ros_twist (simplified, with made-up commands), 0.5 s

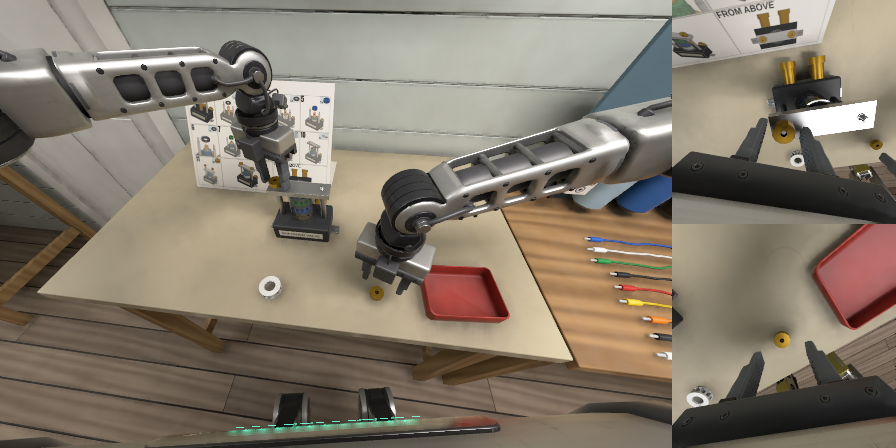R 305 -104 74, 0 0 -100, -50 -86 0, 58. L 513 112 156, 0 0 -100, -53 -85 1, 46. Base. Head -3 50. Camera 117 -4 472, 64 -3 -77, -5 -100 0

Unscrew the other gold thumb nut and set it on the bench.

right_twist: {linear: {x: -0.003, y: -0.018, z: 0.094}, angular: {x: 0.00, y: -0.01, z: -1.92}}
right_gripper: {position: 0.058}
left_twist: {linear: {x: 0.000, y: 0.000, z: -0.002}, angular: {x: 0.02, y: 0.00, z: 0.00}}
left_gripper: {position: 0.017}
cmd_vel: {linear: {x: 0.000, y: 0.000}, angular: {z: 0.000}}
head: {pan: 0.00, tilt: 0.00}
